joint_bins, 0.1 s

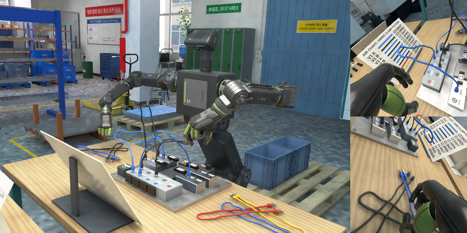R joints 47 89 -69 104 118 -44 -60, 376 -383 71, -1 0 -100, 56 83 0, 13, tips 17 27 107, 18 67 108, 6 43 74, -10 40 66, -21 40 60. L joints 107 73 -100 82 123 -70 -29, 484 376 268, -14 -18 -97, -77 64 0, 37, tips 15 -21 124, 23 -73 125, 6 -73 125, -10 -41 65, -21 -39 59. Torso joints 452. Base. Camera 1316 1103 612, -68 -70 -23, -72 69 3

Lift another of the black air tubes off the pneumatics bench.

125 123 126 123 128 131 124 32 127 129 128 128 127 129 128 128 128 128 128 128 128 128 128 128 128 128 128 128 128 128 98 128 128 128 128 128 128 128 128 128 128 128 128 128 128 128 128 128 128 128
